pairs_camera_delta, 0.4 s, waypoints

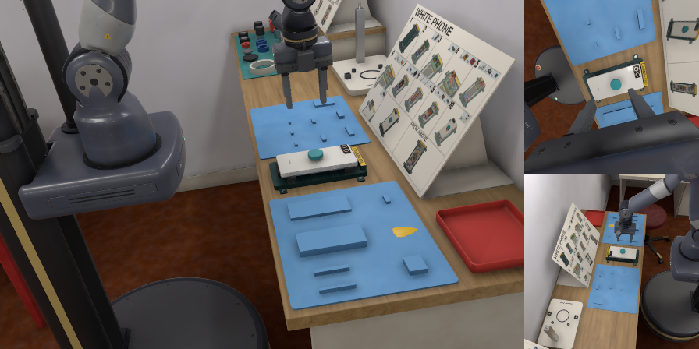R 91 -157 1015, 12 83 54, 99 -17 3, 61. Base. Camera 593, -12 -84 -53

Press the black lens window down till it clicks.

position x=-11 y=-4 z=-5 rotation rx=+0.0 ry=-0.2 rz=+0.3 grip=+9 | base forward=+0 left=+0 turn_left=+0.0
